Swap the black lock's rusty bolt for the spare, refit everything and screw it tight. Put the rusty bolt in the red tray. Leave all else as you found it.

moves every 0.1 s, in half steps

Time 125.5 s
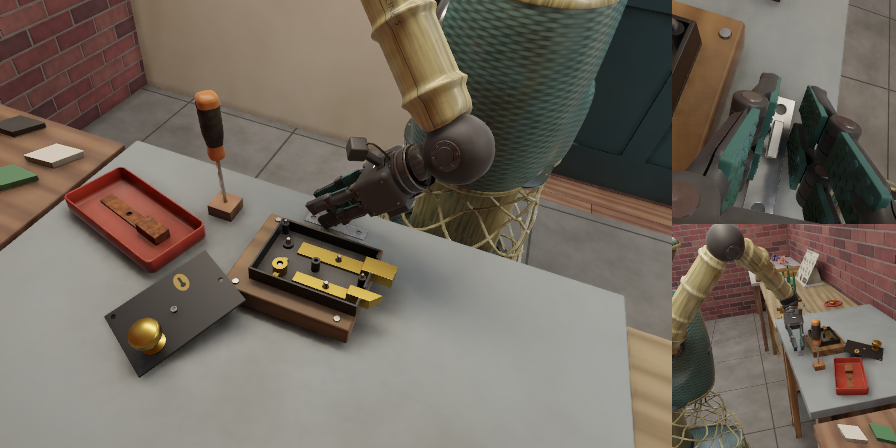C545 R508627387434571526536500593018e492512451

hold
R500500500
hold
hold
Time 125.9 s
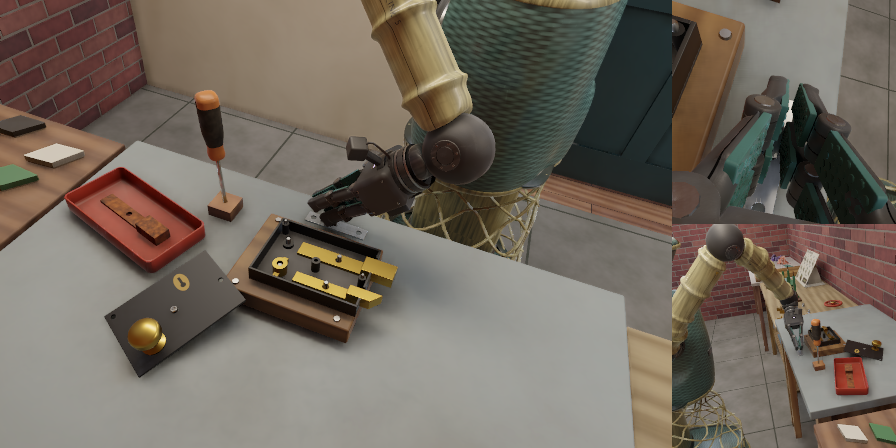C545 R508627387434571526536500593007e492512451

hold
R501482502
R500460500
R498442494e498480527
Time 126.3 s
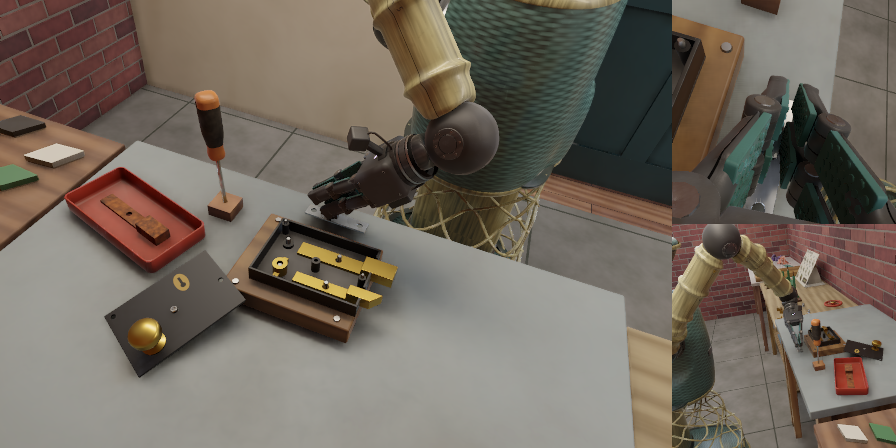C545 R508621387434571526536500593007e493510453

R493434481e499482524
R481428455e502488515
R474430433500498500500e506498498
R468464416e508516471
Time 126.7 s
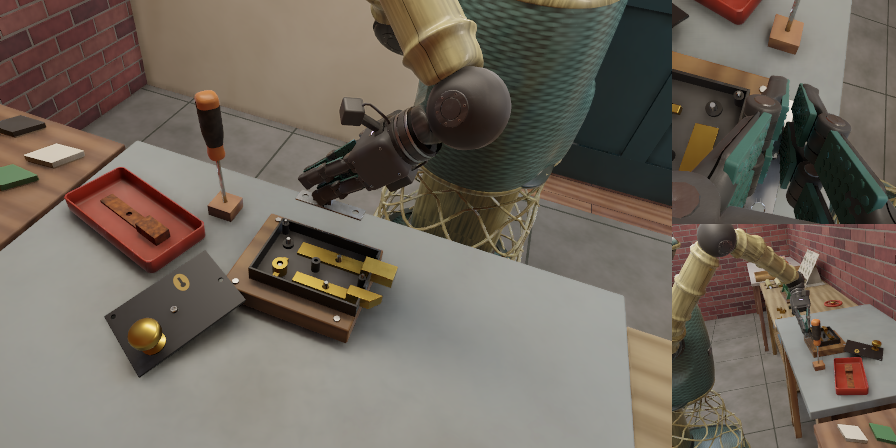C545 R504607376435571526536499593007e492508456

R465504411499498503500e508532450
R475528435
R490530469
R498518494
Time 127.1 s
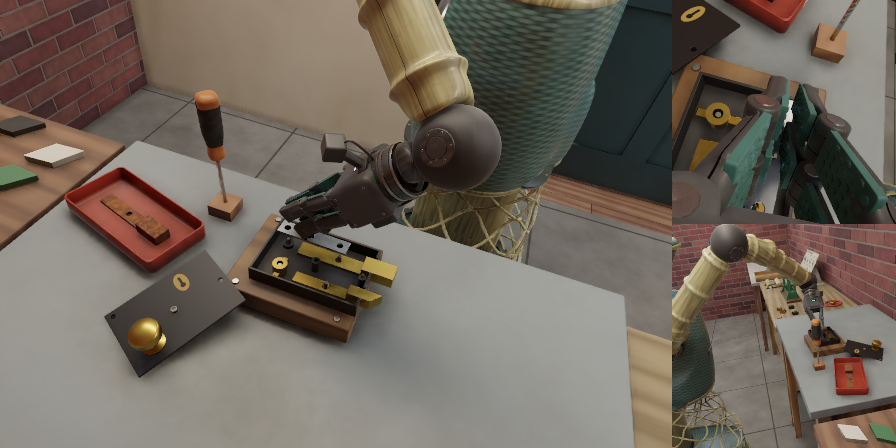C545 R499612365434571525535500594007e494513448

hold
R500502500499498498500
hold
R501498502500500500500
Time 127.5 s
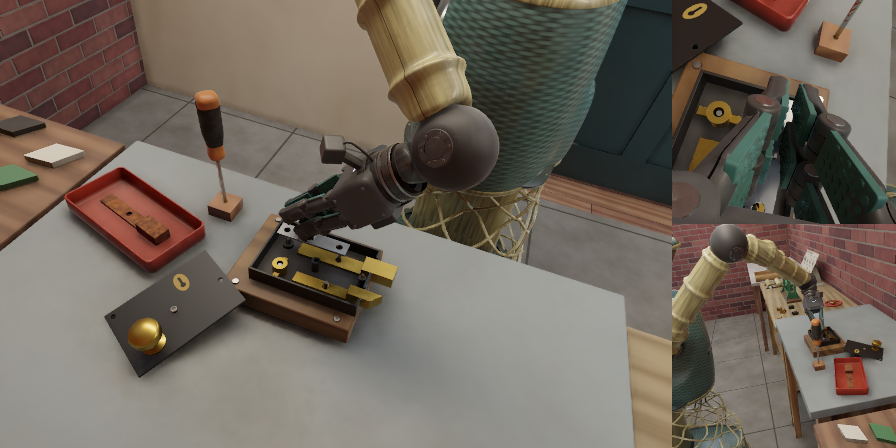C545 R499612365434571524534500594007e493513448

R500500500
R502502496
R502504496
R503506498
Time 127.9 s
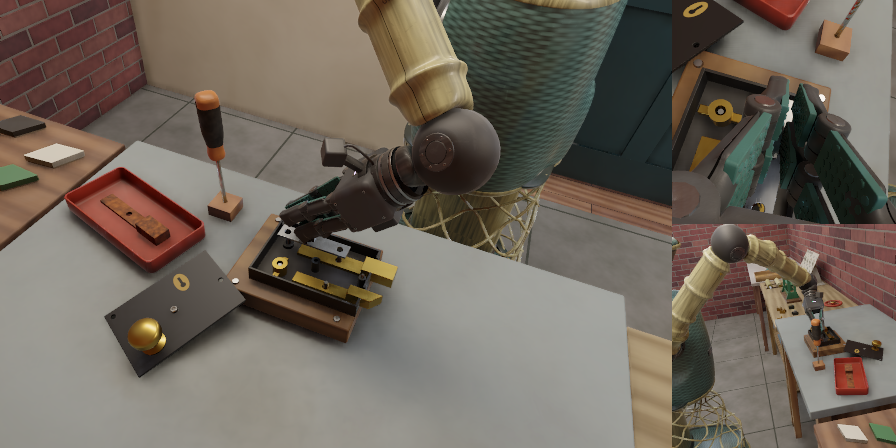C545 R499613365434571525535500594007e494514447

R502510499
R500512500
R500510500
R501510502
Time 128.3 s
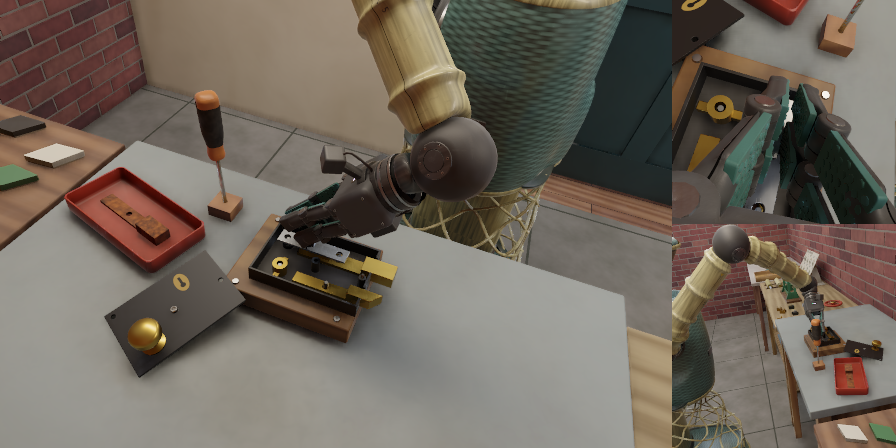C545 R499615364434571525535500594007e494514446

R503510501
R502512499e496508493
R500512500e496508493
R500512500e497506495
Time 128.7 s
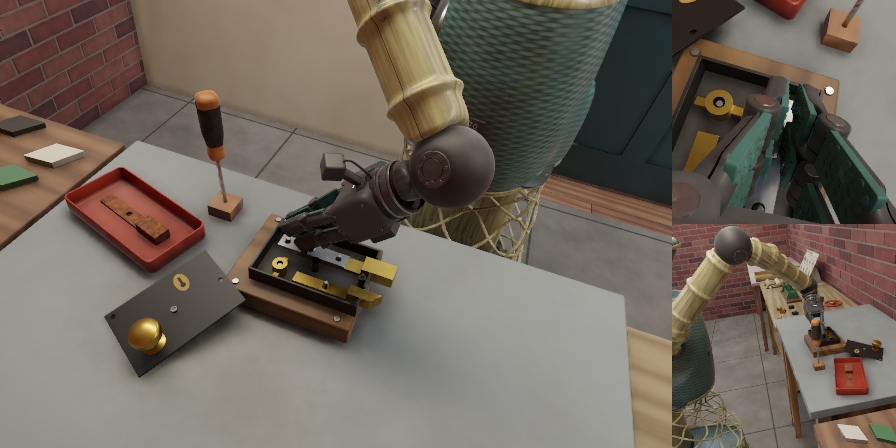C545 R500617364434571525535500594007e493516445

R501510502e498504494
R500498500e501498502
Re502498503
hold
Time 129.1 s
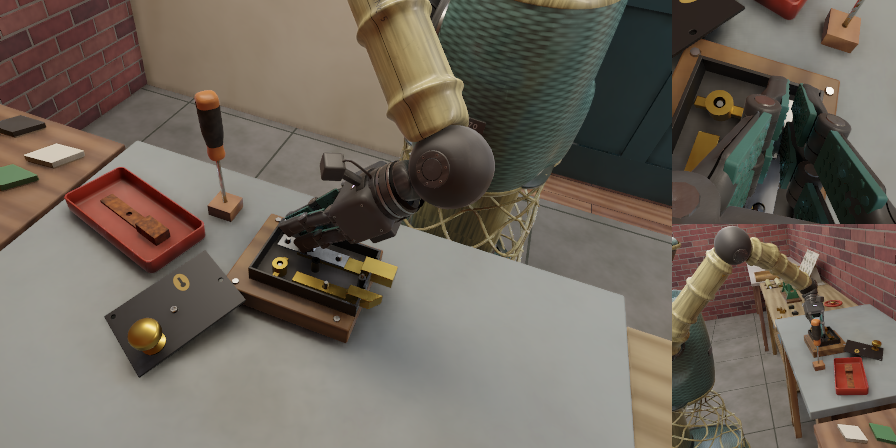C545 R499617364434571525535500594007e494516445

hold
hold
hold
R501500502501500502511
hold
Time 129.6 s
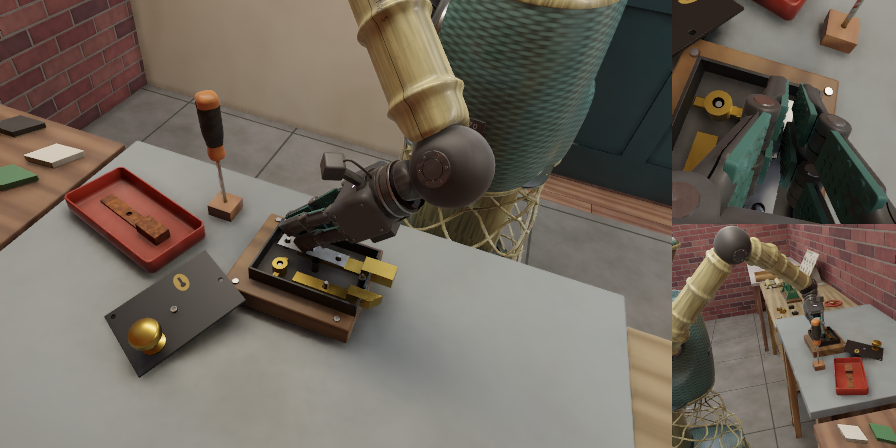C545 R500617365433570525535500594013e494515445

hold
hold
hold
R502500499
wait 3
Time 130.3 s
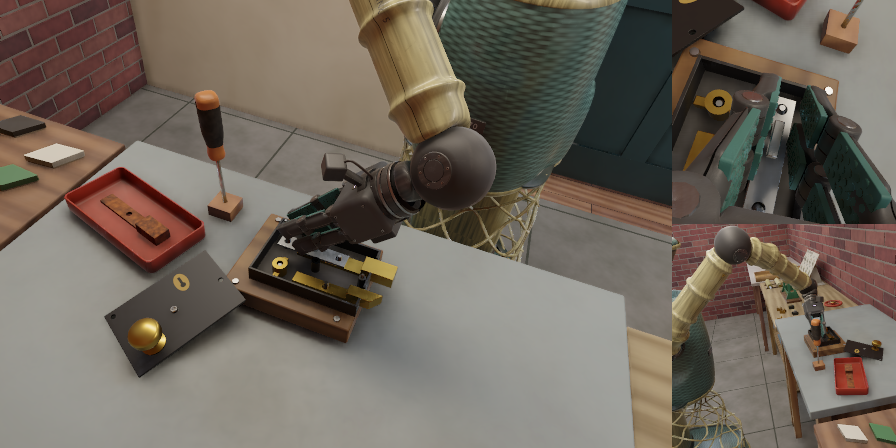C545 R500617364433570525535500594018e494515445

R500482500
R499466498499500498500
R486460490496500486500
R468464473493500471500e438512533
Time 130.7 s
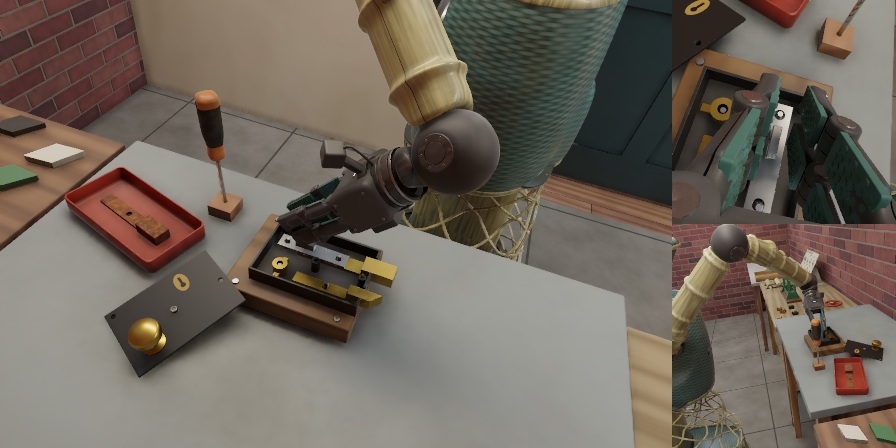C545 R499612363436573524535499594018e493514448

R440472450491502456500e406538534
R422480433489504445500e392560528
R412488425488504444500e398574518
R412494425489502445500e412580504
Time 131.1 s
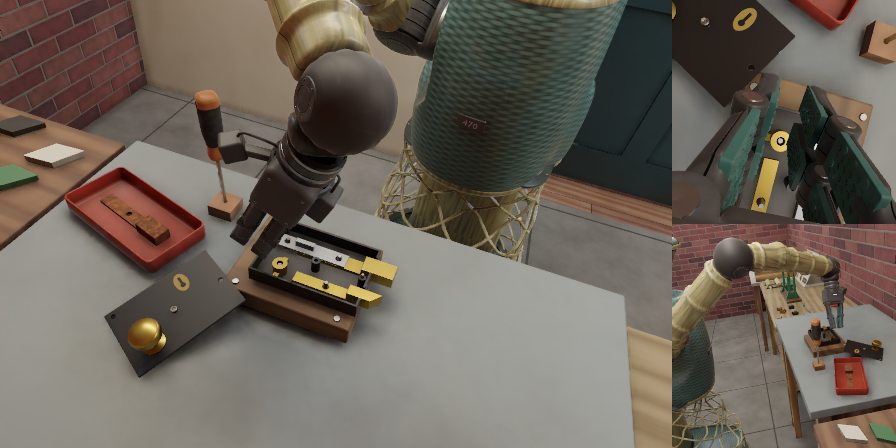C545 R487607353463591520536494593018e472525453

R414500424488502448500e428586491
R412506425488502448500e441592478
R411514424488502444500e451604467
R414520424487504442500e463612453
